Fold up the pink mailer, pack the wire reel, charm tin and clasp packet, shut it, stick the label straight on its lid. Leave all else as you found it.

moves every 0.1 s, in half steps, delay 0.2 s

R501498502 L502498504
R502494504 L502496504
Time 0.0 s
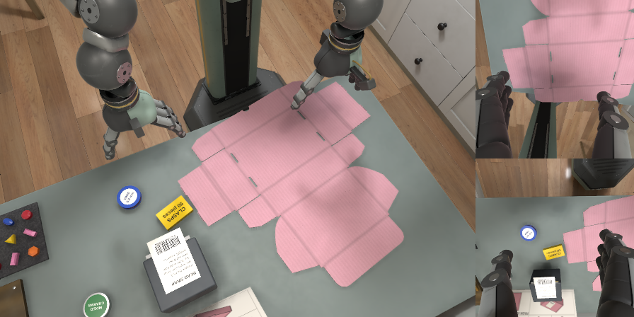C565 R448660337500600500588500547126t500425645i523574647m500574647r477574647e403573396 L546662369500600500412501453126t500576645i523426647m500426647r477426647e588574429

R500486504e503488496 L501488502e496490497
R500476504e501476497 L499476503e496478497
R499464503e502466495 L500464504e498466496
R501456502e503460496 L500456504e496460497
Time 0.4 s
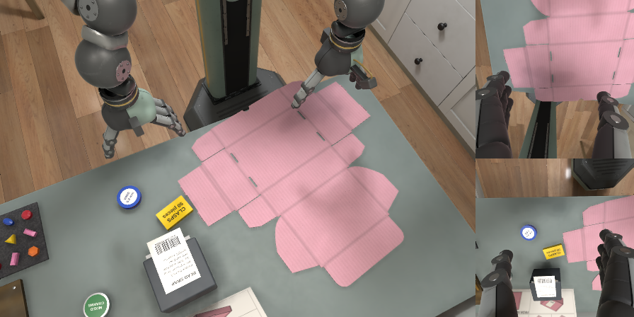C565 R448657337500600500588500547126t500425645i523574647m500574647r477574647e403570396 L546659369500600501412501453126t500576645i523426647m500426647r477426647e588571430

R501446502e506452499 L501446502e496456500
R502448504e504454500 L502450504e496458500
R502454504e503458496 L502456504e497460499
R502458504e503460496 L501458502e496460497
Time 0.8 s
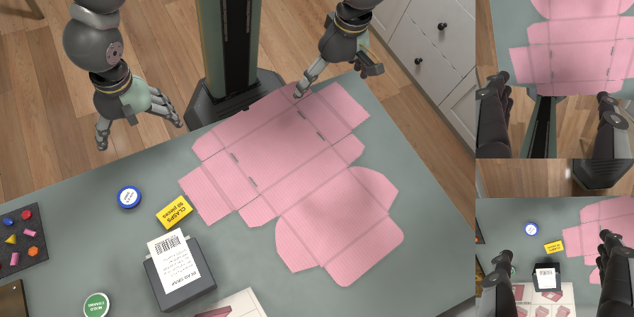C565 R448647337500600500588500547126t500425645i523574647m500574647r477574647e404560396 L546648369501600501412501453126t500576645i523426647m500426647r477426647e588562430

R499458503e503460496 L501458502e496462497
R499456503e503460496 L500458504e496462497
R502460504e503460496 L500460504e498462496
R502460504e503460496 L502458504e498462496
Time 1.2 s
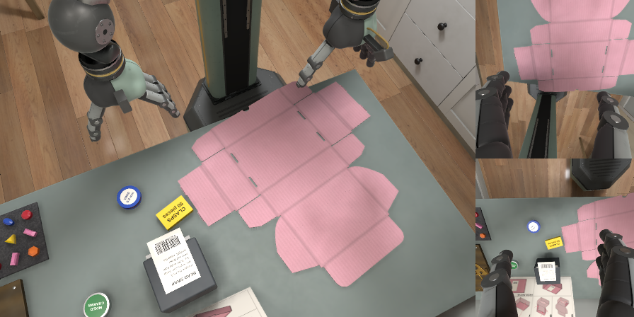C565 R448637337500600500588500547126t500425645i523574647m500574647r477574647e404551396 L546639369501600501412501453126t500576645i523426647m500426647r477426647e588553430

R502456504e503460496 L501458502e496460497
R502456504e503460496 L501458502e496460497
R501458502e503458496 L502458504e496460497
R499458503e503460496 L500458504e498462496
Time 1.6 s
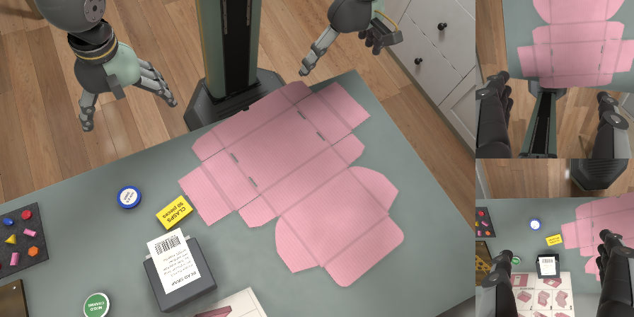C565 R448629337500600500588500547126t500425645i523574647m500574647r477574647e404545396 L546631369500600501412501453126t500576645i523426647m500426647r477426647e588546430

R500456504e503458496 L500458504e496460497
R502456504e503458496 L502456504e496460497
R502458504e503460496 L502458504e496462497
R502460504e503460496 L501460502e498462496
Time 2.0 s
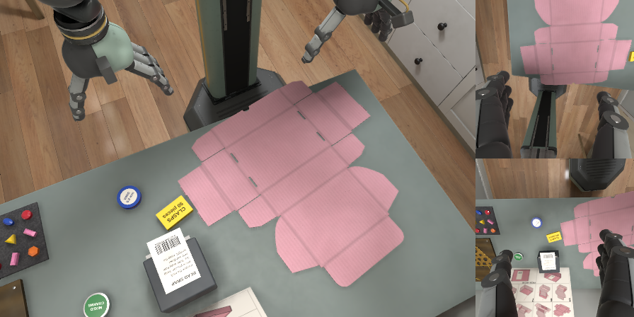C565 R448619337500600500588500547126t500425645i523574647m500574647r477574647e404533396 L546621369501600501412501453126t500576645i523426647m500426647r477426647e588534430

R502466504e501462493 L501468502e499464494
R500478504e501474493 L500480504e499476494
R499490503 L500490504
hold
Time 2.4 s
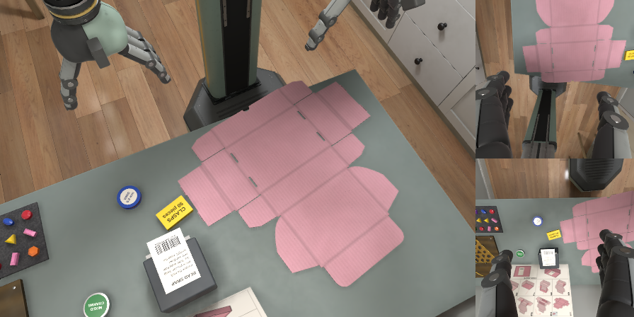C565 R448612337500600500588500547126t500425645i523574647m500574647r477574647e403525396 L546614369500600501412501453126t500576645i523426647m500426647r477426647e588527429

hold
hold
L502498504
hold
B499495502
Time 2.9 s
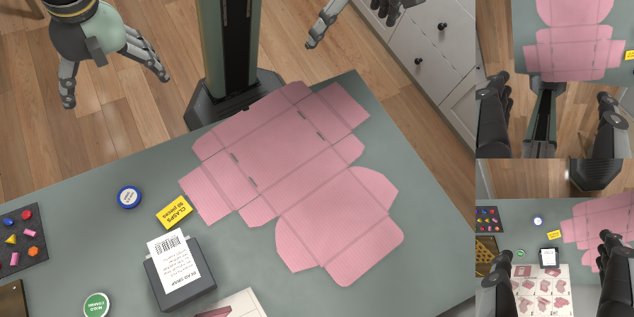C565 R448612337500600500588500547126t500425645i523574647m500574647r477574647e403525396 L545614369501600501412501453126t500576645i523426647m500426647r477426647e588527430

B499484506
B498472511
B497462516
B496454518
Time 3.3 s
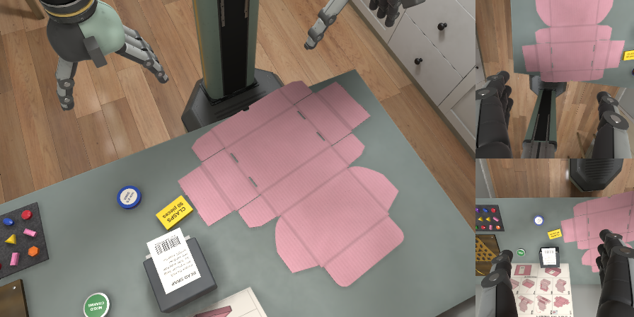C565 R447612335500600499588500548126t500425645i523574647m500574647r477574647e401526394 L544614368500600500412500452126t500576645i523426647m500426647r477426647e586527429

B496448520
B496446522
B496448522
B496451520
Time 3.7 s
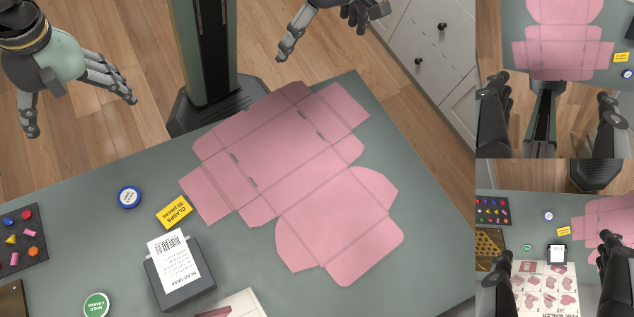C565 R433613321501600500584500554126t500425645i523574647m500574647r477574647e385526377 L528614361501600501416501446126t500576645i523426647m500426647r477426647e566527424

B497458517
B498467514
B498476510
B498488505
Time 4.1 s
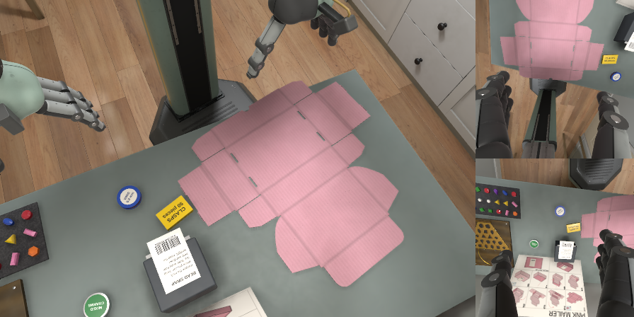C565 R425613309501600500581499558126t500425645i523574647m500574647r477574647e374525363 L517614354501600501419501441126t500576645i523426647m500426647r477426647e552527421

hold
hold
hold
hold
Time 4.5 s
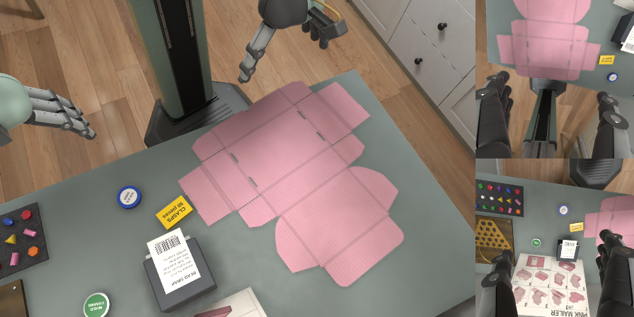C565 R424612308500600500581500559126t500425645i523574647m500574647r477574647e372525361 L516614354501600501419501441126t500576645i523426647m500426647r477426647e550527420

hold
hold
hold
hold
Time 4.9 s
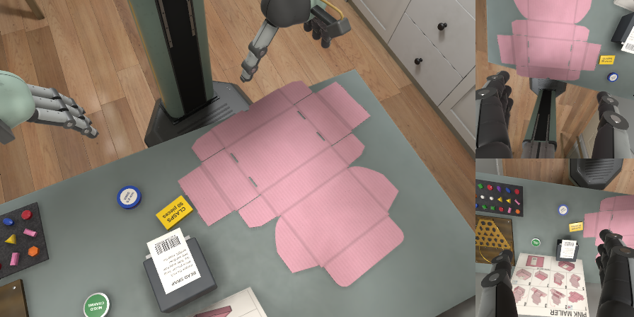C565 R424613308501600500581500559126t500425645i523574647m500574647r477574647e372526361 L516614353501600501419501441126t500576645i523426647m500426647r477426647e549527420

hold
hold
R499500503
R494502501499502498500
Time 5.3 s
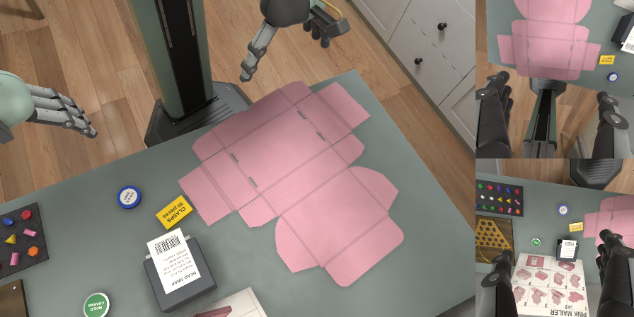C565 R424612308500600500581500559126t500425645i523574647m500574647r477574647e372525361 L516614354500600501419501441126t500576645i523426647m500426647r477426647e550527420

R487504500499506498500
R480506501498508496500
R476510501498510496500
R471518501499514494500
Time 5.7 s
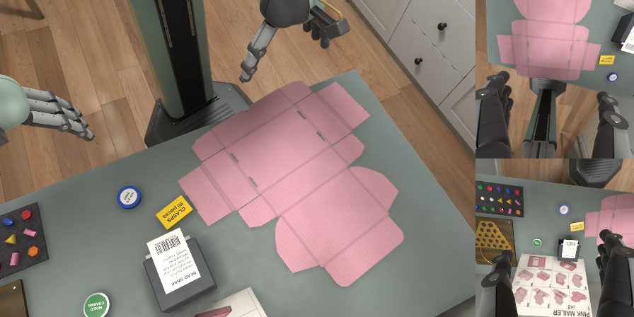C565 R422613308501600499582499557126t500425645i523574647m500574647r477574647e370527361 L516614354500600501419501441126t500576645i523426647m500426647r477426647e549527420

R468526502499516494500
R466532503501518493500
R470540506500518491500
R475548508502518490500
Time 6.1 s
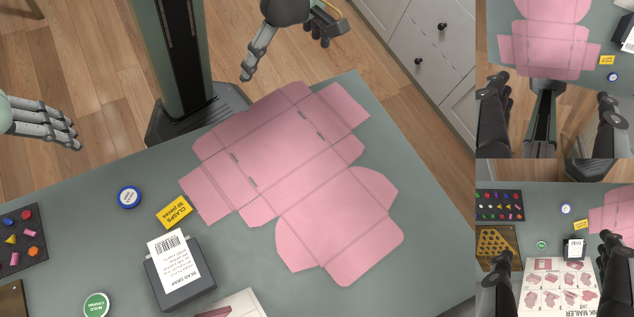C565 R415619307507600499589494546126t500425645i523574647m500574647r477574647e360535363 L516614354500600501419501441126t500576645i523426647m500426647r477426647e550527420

R484554512502518490500
R495560513505518491500e469566495
R509564518505514491500e474578488
R522568518506510490500e481584483
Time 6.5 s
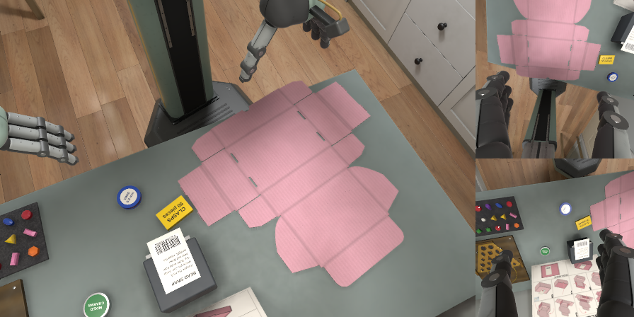C565 R411632309515599500593486533126t500425645i523574647m500574647r477574647e352549364 L516614354500600501419501441126t500576645i523426647m500426647r477426647e550527420

R535570521506508490500e490584478
R549568523505506491500e497586475
R561564526505502491500e509582469
R570556526504498494500e521574461
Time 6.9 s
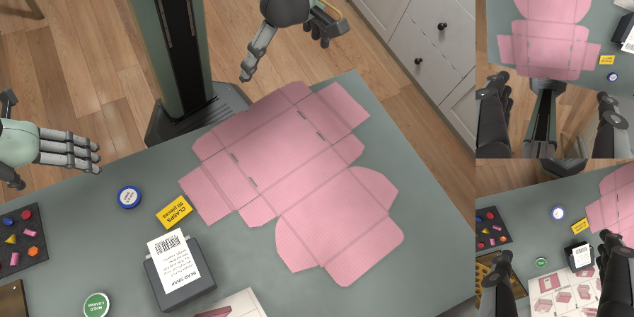C565 R418648313522597503594478526126t500425645i523574647m500574647r477574647e349567360 L516614354500600501419501441126t500576645i523426647m500426647r477426647e550527420

R577550527503494496500
R584542526501492497500e540564454 Le495502494
R583534524499490498500e544552454
R585524523496488500500e551540453
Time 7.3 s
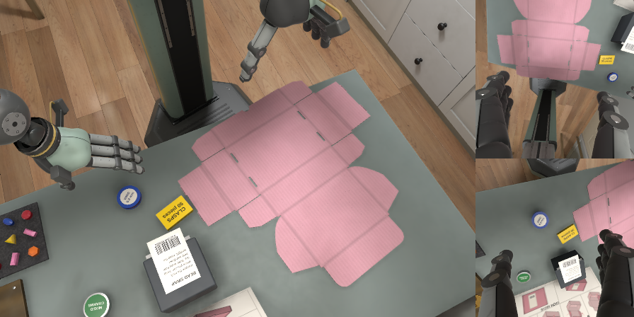C565 R435660318525596507592474528126t500425645i523574647m500574647r477574647e355582351 L516614354501600501419501441126t500576645i523426647m500426647r477426647e550527420

R578520524494486501500e555530453
R570512521492488502500e553520459
R562508519493488503500e554512460
R554504516493488503500e552508466
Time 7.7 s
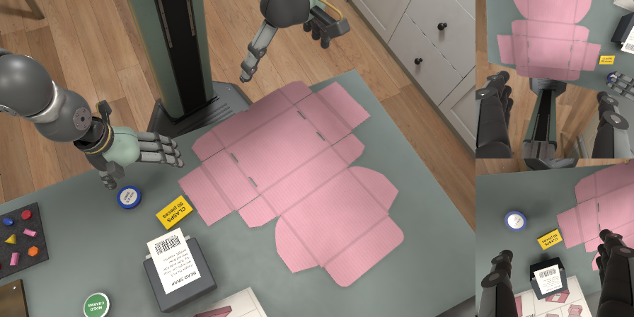C565 R452665322524597505589476538126t500425645i523574647m500574647r477574647e367588341 L516614354500600501419501441126t500576645i523426647m500426647r477426647e550527420

R548502512490488503500e548504470
R538500510490490503500e543498475
R531496509490492503500e534492479
R524496508493494503500e532494483
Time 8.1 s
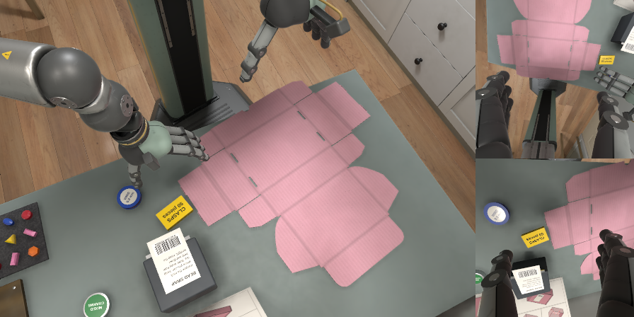C565 R463666324521598501586481547126t500425645i523574647m500574647r477574647e377589335 L516614354500600501419501441126t500576645i523426647m500426647r477426647e550527420

R518496505495494503500e527500487
R511496504496496502500e518494491
R506498504e509498496
hold
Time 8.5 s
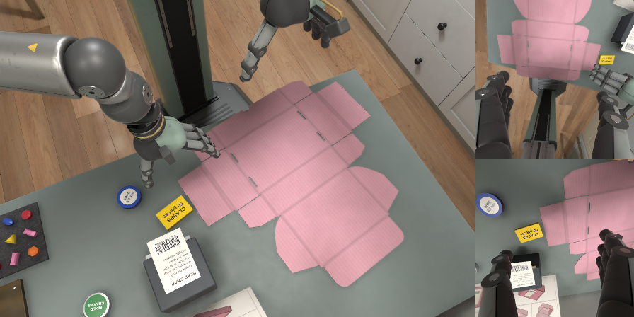C565 R467665325519598498584485551126t500425645i523574647m500574647r477574647e381588332 L516614354500600501419501441126t500576645i523426647m500426647r477426647e550527420

hold
R499498503
hold
hold
hold
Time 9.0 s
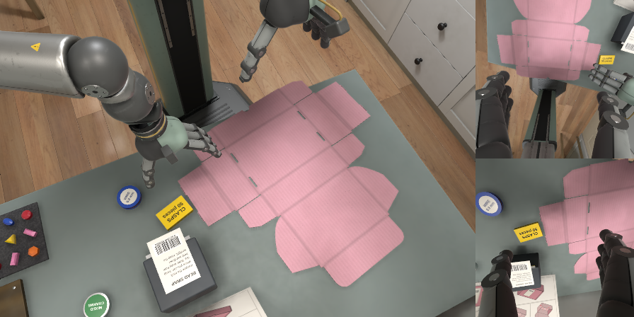C565 R467665325519598497584485552126t500425645i523574647m500574647r477574647e382588332 L516614354500600501419501441126t500576645i523426647m500426647r477426647e550527420

R500496504
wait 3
R507498505t500503500i500497500m500497500r500497500 L502514513500474500500t500497500i500503500m500503500r500503500e501500502
R512500507t500506500i500494500m500494500r500494500e514494493 L503530521500448500500t500493500i500507500m500507500r500507500e513508500
R515502508499498503500t500509500i500491500m500491500r500491500e522490490 L504534522500438500500t500490500i500509500m500509500r500509500e525522497
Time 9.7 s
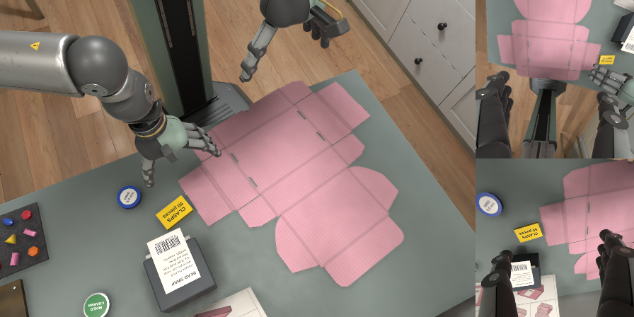C565 R467665325519598497584485551126t500425645i523574647m500574647r477574647e383588332 L516614354500600501421501439126t500576645i523426647m500426647r477426647e550527420

R517502507t500510500i500490500m500490500r500490500e523492489 L504534522500438500500t500490500i500510500m500510500r500510500
R521504507t500510500i500490500m500490500r500490500e528496489 L503534525500438500500t500491500i500510500m500510500r500510500
R522504509501500502500t500508499i500490499m500490499r500490499e531496487 L502534523498438501500t500492500i500511500m500511500r500511500e521520498
R523504511500498504500t500506499i500489499m500489499r500489499e536496487 L502534523498438501500t500494500i500511500m500511500r500511500e516512501
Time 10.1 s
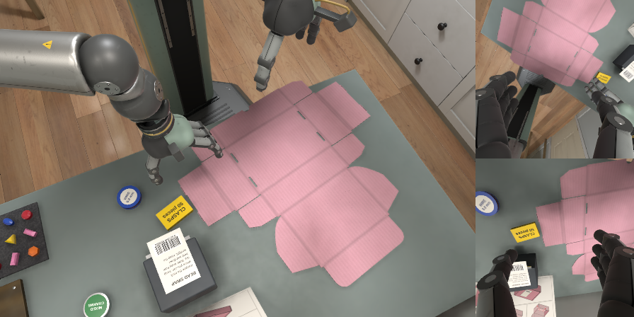C565 R471666326518598497584486552109t500435646i523562647m500562647r477562647e387586330 L517622358500600501457501410109t500565645i523438647m500438647r477438647e556532420

R525504510t500506500i500489500m500489500r500489500e536494487 L502532523500438500500t500494500i500511500m500511500r500511500e517518498
R527504509499498503500t500507500i500489500m500489500r500489500e539488488 L502534523501436502500t500493500i500511500m500511500r500511500e522530496
R527506509502498504500t500508499i500489500m500489500r500489500e540482487 L502534523501438502500t500492499i500511500m500511500r500511500
R528506511t500509500i500489500m500489500r500489500e543482488 L504534522501438502500t500491499i500511500m500511500r500511500
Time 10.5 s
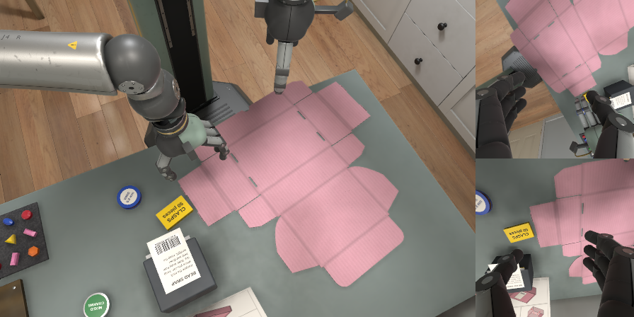C565 R476667328516599497584488553089t500443645i523549646m500549646r477549646e395584327 L517630363500600500503500400089t500557646i523451647m500451647r477451647e561536420

R528504513499500503500t500509500i500489500m500489500r500489500e546484489 L504534522500440504500t500491500i500505500m500505500r500505500
R528506513500498504500t500510500i500495500m500495500r500495500e548480488 L502534523500440504500t500490500i500505500m500505500r500505500
R530506512t500510500i500495500m500495500r500495500e548478493 L505532524500438504500t500490500
R532506511499498503500t500510500 L505534524501438506500t500490500
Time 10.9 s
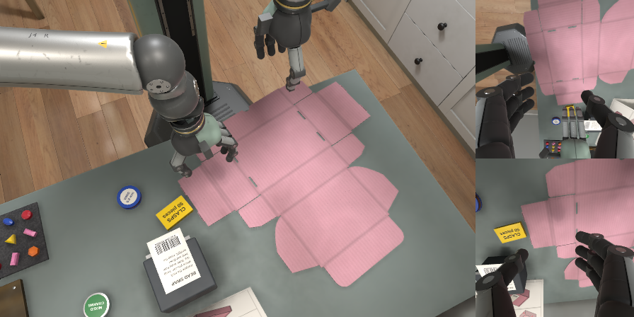C565 R482669330513599498584490554067t500452645i523536646m500536646r477536646e404580325 L518638367498600500548501412069t500548645i523461647m500461647r477461647e567544420

R532506511500498504500t500501500i500499500m500499500r500499500 L502532521501440506500t500494499i500506499m500506499r500506499
R533508513500498504500t500507499i500495499m500495499r500495499 L502534521501440506500t500500499i500501500m500501500r500501500
R535506512500498504500t500501500i500499500m500499500r500499500 L502534523501438506500t500498500
R535506512t500505500 L505534524499438507500
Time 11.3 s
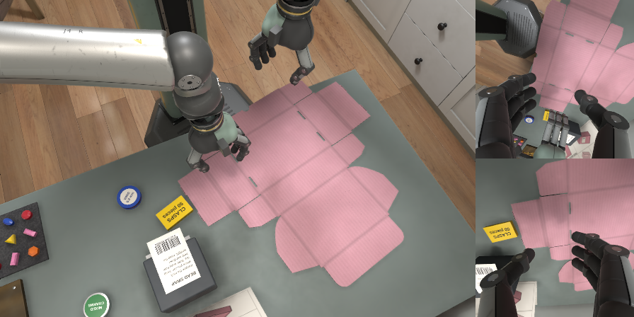C565 R489671331510599499583492555056t500460645i523534647m500534647r477534647e414579323 L518646371494600498582504443055t500539645i523466646m500466646r477466646e573552422

R536508514500498504500t500507499i500498500m500498500r500498500e554492501 L505534524498438510500i500499500m500499500r500499500e530536521
R536508514500498504500t500514497i500494499m500494499r500494499e556484502 L502532523498440510500
R535508512500498504500t500501500i500501500m500501500r500501500e555486504 L503532525496440511500
R536510514 L503534525497440512500
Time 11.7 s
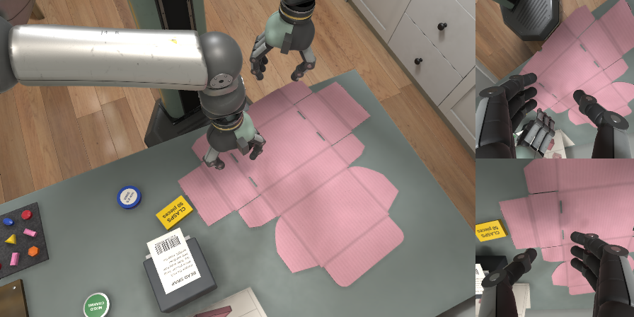C565 R497673334507600499583495556048t500466645i523531646m500531646r477531646e426577324 L519654376490599494599509487055t500537645i523465647m500465647r477465647e580560426

R536510514500498504500 L502534523496440515500
R536512514500498504500 L502534521494440516500e534560539
R536514514500498504500 L504534522494440514500
R533518513 L502534523494440514500
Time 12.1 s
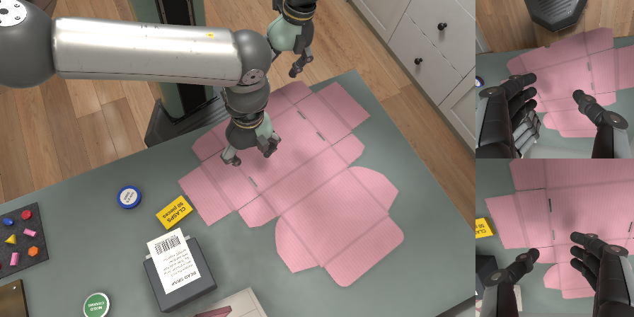C565 R505676336503600499582498557048t500466645i523532646m500532646r477532646e437578325 L519661380485598485593519532055t500537645i523465647m500465647r477465647e588571434

R528522513501498502500 L501532524492442515500
R524528513 L500532522492448515500
R523532511 L499532521492452515500
R521534512498500501500 L496534520491454513500
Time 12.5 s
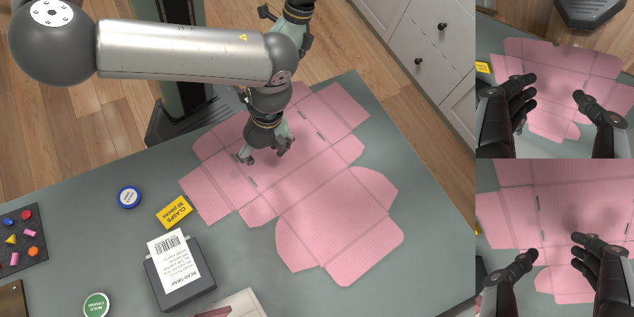C565 R512680339501600500581499558049t500466645i523532646m500532646r477532646e446581327 L520669385483595472568531567055t500537645i523465647m500465647r477465647e593582442

R520534513 L494538519488456512500e509548531
R518536514500500500500 L485552520485458514500e508568543
R512538512 L477560522481462516500e505586562
R509532509 L475556521479474512500
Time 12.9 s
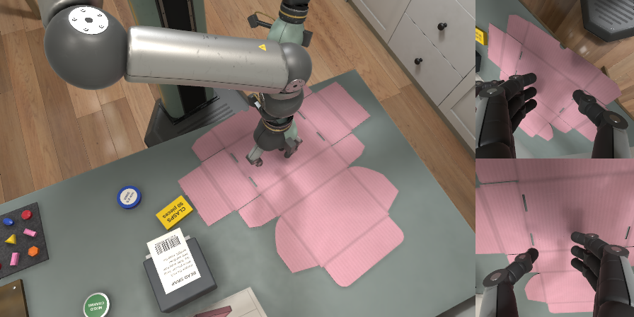C565 R517688341500600499581500558049t500466645i523532646m500532646r477532646e452586330 L519677388485590459537543582055t500537645i523465647m500465647r477465647e595594450

R506526508 L473552518481486507500e494592585
R505520506 L473548513480494505500e485590592
R503518505 L478542510481496502500e480576583
R502510504 L492524506e486542549
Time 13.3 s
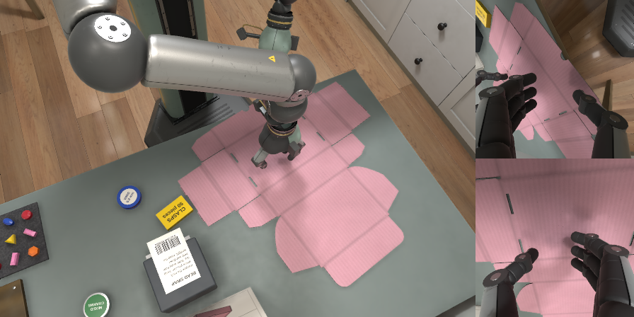C565 R520695343500600500581500558049t500466645i523532646m500532646r477532646e455590332 L513690392486583445518556581055t500537645i523465647m500465647r477465647e593614467

L498506501496500500500
hold
hold
hold
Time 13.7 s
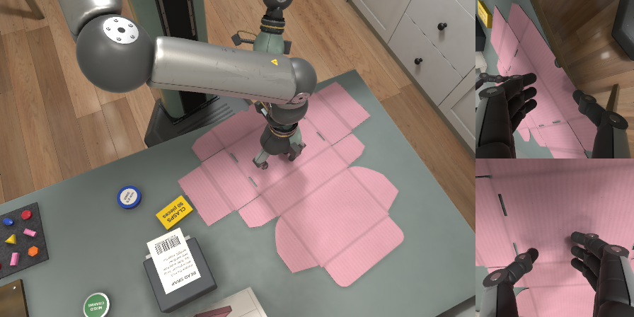C565 R520697343500600499581500558049t500466645i523532646m500532646r477532646e456591332 L512694393487579440516561577055t500537645i523465647m500465647r477465647e591619474

hold
R496496500 L495496503
hold
L496498500
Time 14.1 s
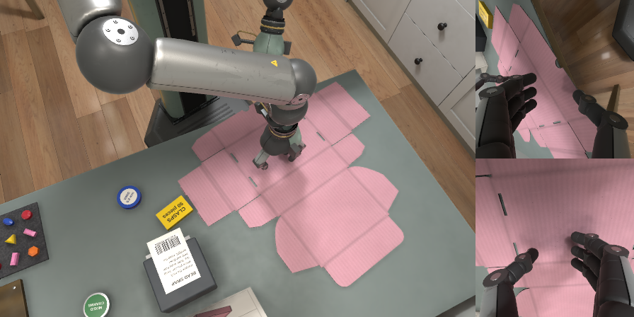C565 R520697343500600500581500558049t500466645i523532646m500532646r477532646e456591332 L512694393487579440516562577055t500537645i523465647m500465647r477465647e591619474

hold
hold
R496522502 L493518503
R496542500 L487534506
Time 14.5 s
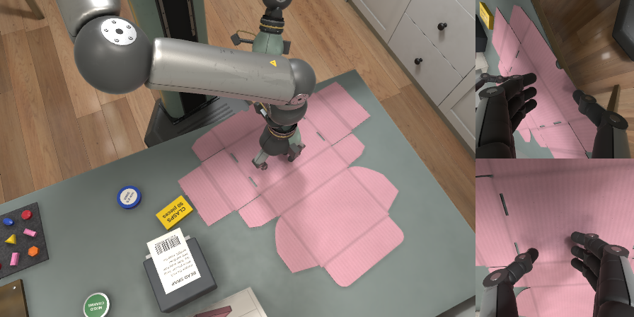C565 R520697343500600500581500558049t500466645i523532646m500532646r477532646e455591332 L511694393487579440516562577055t500537645i523465647m500465647r477465647e591619473

R496540500 L491532504
R496526500 L497522499
R496524500 L501518497
Rr500502501 L502516495
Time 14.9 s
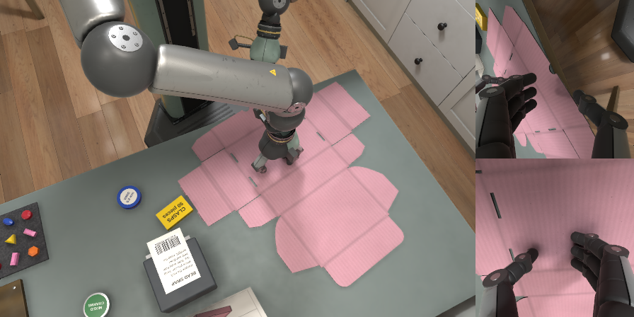C565 R520703343500600500581500558049t500465645i523532646m500532646r477532646e456595333 L510699394487579440516562577055t500537645i523465647m500465647r477465647e589623474

Ri500502501m500502501 L502510495
L501504497
Rt500501501
Ri500503501r500503501
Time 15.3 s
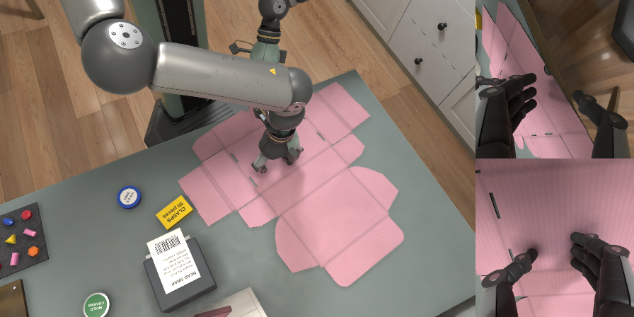C565 R520703343501600499581500558049t500465644i523532646m500532646r477532646e456595333 L510703393487579440517562577055t500537645i523465647m500465647r477465647e588624473

Ri500503502m500503502
Rr500503502
Ri500503502 L501498497
Ri500504502m500504502r500504502 L503498496
Rt500501501r500504501
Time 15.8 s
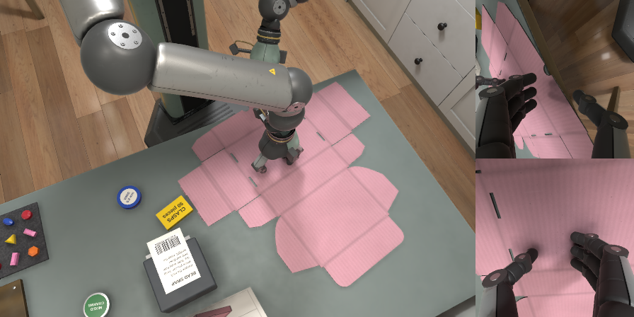C565 R520703343501600500581500558049t500465645i523532646m500532646r477532646e456595333 L510703393487579440517562577055t500537645i523465647m500465647r477465647e588624473

hold
Rr500505501
Rt500500501i500504501m500505501
Ri500505501 L502500495
R493524503 L506498486
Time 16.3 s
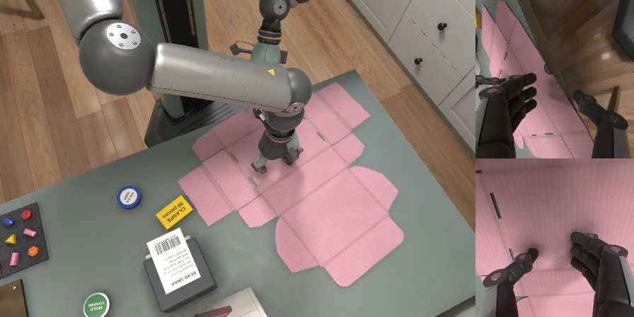C565 R520702343501600500581499558049t500466645i523532647m500532647r477532647e456595333 L510703393487579440517562577055t500537645i523465647m500465647r477465647e589624473

R494524505 L507488483
L502472490500502500500e508482489
R494524505t500499501 L498460492497508499500e513474489
Rm500505501 L498456487495516498500
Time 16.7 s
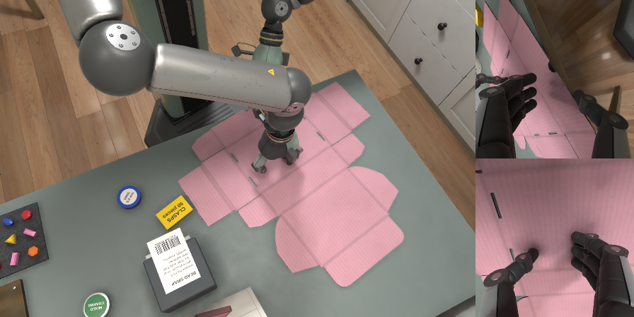C565 R519702343501600500581500558049t500466645i523533647m500533647r477533647e456595333 L511700391486579440517562577057t500539645i523465647m500465647r477465647e590622472

Rr500505500 L502454481494522496500t500496500
Ri500505501 L508448476494528496500t500494499
Rt500498501 L518446469492530497500t500492499
L530452465492530497500t500491499
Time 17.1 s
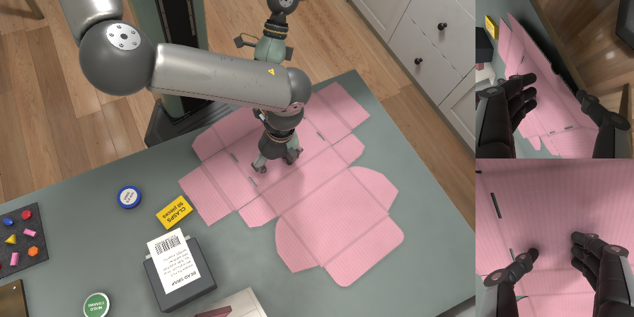C565 R519702343501600499581500558049t500466645i523533647m500533647r477535647e456595333 L512690388478577440530564571060t500542645i523465647m500465647r477465647e593615471

Rr500501500 L540464463492530497500t500491499
L549476459492530497500t500491499e516452501
L552492457492530497500
Rr500499500 L551506459492530497500
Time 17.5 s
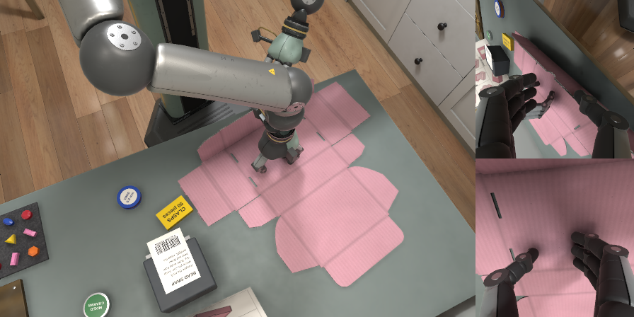C565 R519702343501600499581500558049t500466645i523533647m500533647r477536647e456595333 L519683381466574442545567559054t500537645i523465647m500465647r477465647e597605472

L547520464492530497500
Rt500497500r500498500 L542532467491528495500t500499500
Ri500506501m500506500 L530528474494520496500t500502500
Rr500498500 L516514488496510497500t500504501
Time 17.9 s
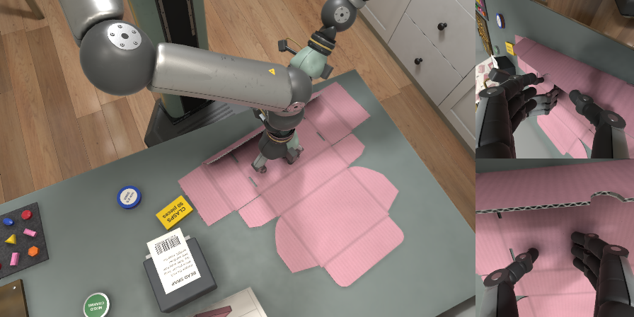C565 R520702343501600499581500558049t500466645i523533646m500533647r477536647e456595333 L528687373454571446557569543048t500531644i523465647m500465647r477465647e597603469

Rm500506501r500497501 L508504494t500506501
Lt500508502
Rt500498501i500506502 Lt500510502
L503484505t500512502
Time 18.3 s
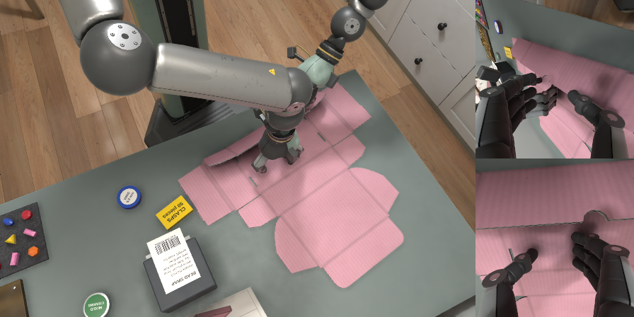C565 R520703343501600499581499558052t500465645i523533646m500535646r477534647e456595333 L530688372452571448560570540047t500529643i523465647m500465647r477465647e597603469

Rm500503501r500497500 L503446525501500497500t500513502
L502434555507504497500t500511501
Rm500502501 L502454581516506497500e514452547
Ri500507502r500497500 L502482597521508497500t500501500e509460547
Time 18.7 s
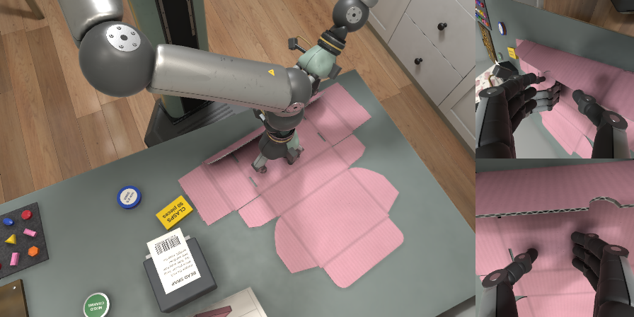C565 R520703343501600500581499558052t500465645i523532646m500535647r477534647e456595333 L530679378453573450561568541058t500540645i523465647m500465647r477465647e599597475

Rt500499501m500502501 L505500602522510496500t500496500
Rr500496500 L511526590519508498500
Rm500501501 L516558570511504499500
L514560547504502500500
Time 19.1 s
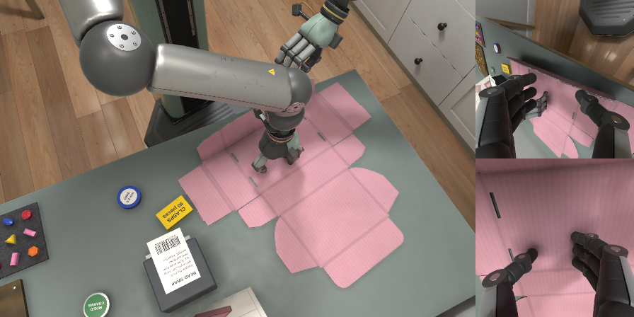C565 R520702343501600500581499558052t500465645i523532647m500535647r477533647e456595333 L532680400453580463565560547057t500539645i523465647m500465647r477465647e600591486

L508530521
Rt500499501i500508501
Rm500500501r500499499 L496500497
hold
